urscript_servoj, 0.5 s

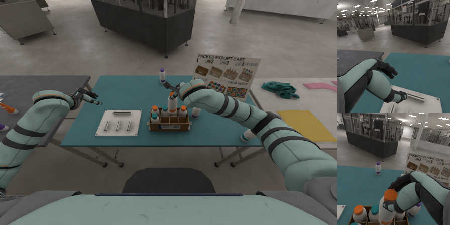R joints 51 31 -49 124 60 -119 152, 448 -19 277, 26 51 -82, 90 -44 1, 25, tips 12 19 104, 20 55 106, 5 58 105. L joints 4 58 0 126 60 -84 111, 448 350 242, 39 -43 -82, -74 -67 0, 44, tips 13 -11 105, 20 -67 105, 5 -68 105. Torso joints 406. Base. Head 0 53. Camera 71 2 650, 59 0 -81, 0 -100 0
servoj([0.8975, 0.5495, -0.8580, 2.1671, 1.0548, -2.0766, 2.6586]) # right
rq_move(177) # right
set_thumb([0.012, 0.019, 0.104]) # right
set_index([0.020, 0.055, 0.106]) # right
set_middle([0.005, 0.058, 0.105]) # right
servoj([0.0691, 1.0055, 0.0001, 2.1968, 1.0388, -1.4681, 1.9385]) # left
rq_move(116) # left
set_thumb([0.013, -0.011, 0.105]) # left
set_index([0.020, -0.067, 0.105]) # left
set_middle([0.005, -0.068, 0.105]) # left
set_torso([0.406])
set_base([0.000, 0.000, 0.0000])
set_head([0.0010, 0.9258])

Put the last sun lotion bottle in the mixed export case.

servoj([0.8619, 0.4845, -1.0040, 2.1056, 0.8573, -1.8862, 2.5716]) # right
rq_move(223) # right
set_thumb([0.014, 0.033, 0.101]) # right
set_index([0.019, 0.046, 0.104]) # right
set_middle([0.005, 0.052, 0.103]) # right
set_base([0.000, 0.000, 0.0001])
